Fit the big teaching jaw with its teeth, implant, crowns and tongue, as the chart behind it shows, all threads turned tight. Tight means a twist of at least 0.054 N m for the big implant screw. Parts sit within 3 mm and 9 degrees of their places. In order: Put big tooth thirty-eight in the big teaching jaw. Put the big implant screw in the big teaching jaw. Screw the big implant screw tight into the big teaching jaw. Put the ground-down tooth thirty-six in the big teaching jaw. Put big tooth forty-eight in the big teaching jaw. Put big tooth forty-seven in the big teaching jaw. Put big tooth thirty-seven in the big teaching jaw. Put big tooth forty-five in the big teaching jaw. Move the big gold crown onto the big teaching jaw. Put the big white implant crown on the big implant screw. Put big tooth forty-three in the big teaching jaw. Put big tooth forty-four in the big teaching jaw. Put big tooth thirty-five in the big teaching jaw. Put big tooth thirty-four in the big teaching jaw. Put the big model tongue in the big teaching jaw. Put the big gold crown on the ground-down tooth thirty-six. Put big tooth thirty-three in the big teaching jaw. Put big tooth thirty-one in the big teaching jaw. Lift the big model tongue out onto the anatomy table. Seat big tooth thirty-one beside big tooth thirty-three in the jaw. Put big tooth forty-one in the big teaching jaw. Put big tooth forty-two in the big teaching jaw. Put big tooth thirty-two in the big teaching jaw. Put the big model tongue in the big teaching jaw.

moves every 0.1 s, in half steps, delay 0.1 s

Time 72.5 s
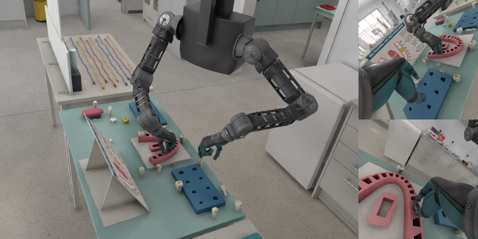C533 R508755567501600500598499521004t508529625i521552626m506544570r490541563e469702645 L551727527498600500600502491028t515483624i515423625m506456574r490460566e655680564

Rt509510497i497492497
hold
Rt502499500i498502500
Rt501496500i499505500
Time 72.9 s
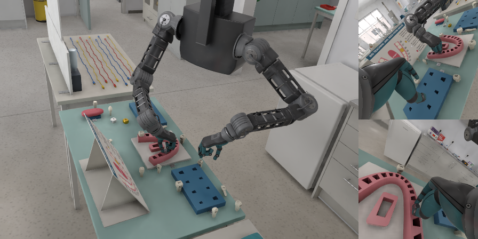C533 R508755566501600500598499521006t515528625i516555626m506544570r490541563e469702645 L551727527498600500600502491028t515483624i515423625m506456574r490460566e655680564

Rt500496500
Rt496498500i504503500
Rt491501500i509499500
Rt487505500i512495500
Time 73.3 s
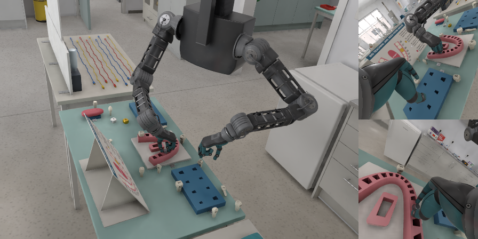C533 R508755566501600500598499521012t515524625i517559626m506544570r490541563e469702645 L551727527498600500600502491028t515483624i515423625m506456574r490460566e655680564

Rt489507500i509494500
Rt496508500i503493499
Rt504509499i497491498
Rt509510499i494489497
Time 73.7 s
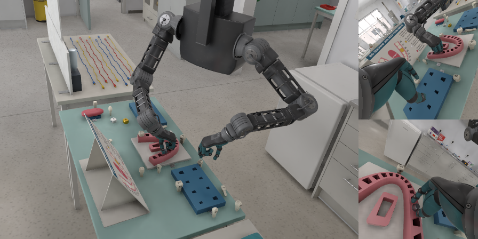C533 R508755566501600500598499521003t502531625i529553626m506544570r490541563e469702645 L551727527498600500600502491028t515483624i515423625m506456574r490460566e655680564

Rt510506499i495493497
hold
Rt509505499i496494498
Rt509506499i495494498
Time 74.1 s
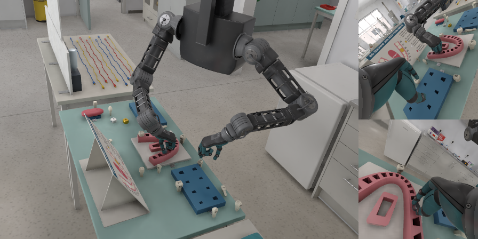C533 R508755566501600500598499521000t505532625i525550625m506544570r490541563e469702645 L551727527498600500600502491028t515483624i515423625m506456574r490460566e655680564

Rt510506498i495494497
Rt510507498i495493497
Rt510509498i496493497
Rt510511497
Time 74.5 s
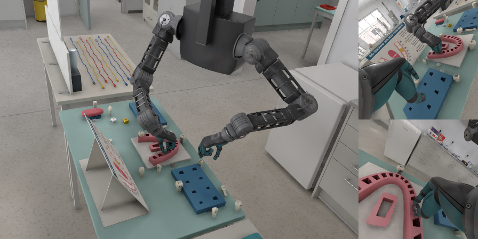C533 R508755567501600500598499521005t508528625i521552626m506544570r490541563e469702645 L551727527498600500600502491028t515483624i515423625m506456574r490460566e655680564

hold
Rt505502499i499503500
Rt504499499i499506500
R496500500t503498499i499507500
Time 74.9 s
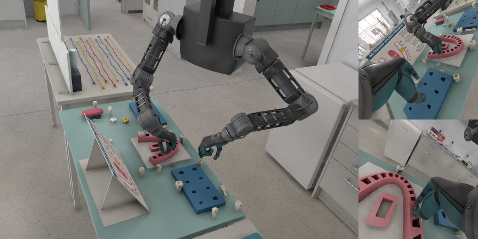C533 R509755566502600500598499521008t513526625i517553626m506544570r490541563e469702645 L551727527498600500600502491028t515483624i515423625m506456574r490460566e655680564

Rt499498500i501506500
Rt492500500i506502499
Rt488504501i511498500
Rt488507500i511494500
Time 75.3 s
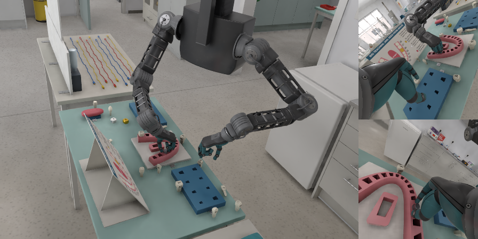C533 R508755566501600500598499521013t513524624i518559626m506544570r490541563e469702645 L551727527498600500600502491028t515483624i515423625m506456574r490460566e655680564

Rt494507500i506493500
Rt501508500i499492499
Rt507509499i494490497
Rt508510499i493490496
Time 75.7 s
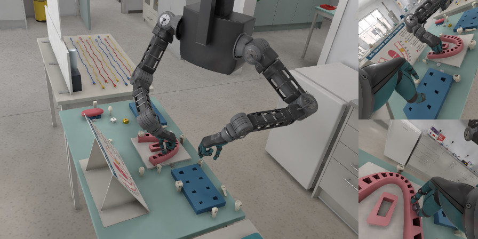C533 R508755566501600500598499521001t503532625i528552626m506544570r490541563e469702645 L551727527498600500600502491028t515483624i515423625m506456574r490460566e655680564

Rt509506500i496494498
Rt509505499
Ri497495498
Rt510506498i496494497
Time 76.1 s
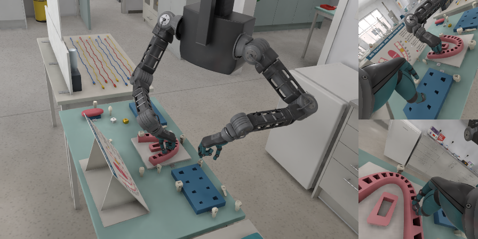C533 R508755566501600500598499521000t505532625i525550626m506544570r490541563e469702645 L551727527498600500600502491028t515483624i515423625m506456574r490460566e655680564

Rt510507498i495494497
Rt511508498i495495497
hold
Rt511511497
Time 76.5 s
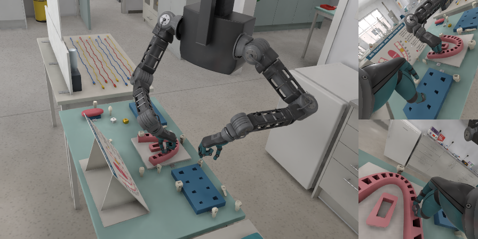C533 R509755567501600500598499521005t508527625i519551626m506544570r490541563e469702645 L551727527498600500600502491028t515483624i515423625m506456574r490460566e655680564

Ri499494498
Rt508500500i498506501
Rt507497500i498508500
R496500497t504497500i499507500
